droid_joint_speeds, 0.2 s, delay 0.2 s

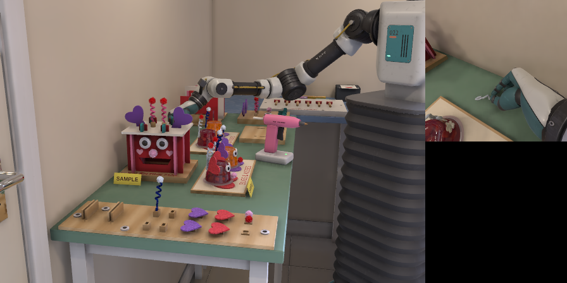R joints 15 46 78 48 -48 39, 542 -532 24, 33 39 -86, 78 -63 1, 0, tips 15 40 124, 17 51 125, 6 45 66, -10 42 58, -22 41 52. Torso joints 360. Base. Camera 1346 811 434, -56 -78 -27, -81 58 0

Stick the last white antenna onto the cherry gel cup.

[0.00, 0.00, -0.01, 0.00, 0.01, -0.01, 1.00, 0.000, 0.000, 0.000, -0.003, 0.005, 0.001, 0.000, 0.003, 0.008, 0.000, 0.000, 0.000, 0.000, 0.000, 0.000, 0.000, 0.000, 0.000, 0.00]
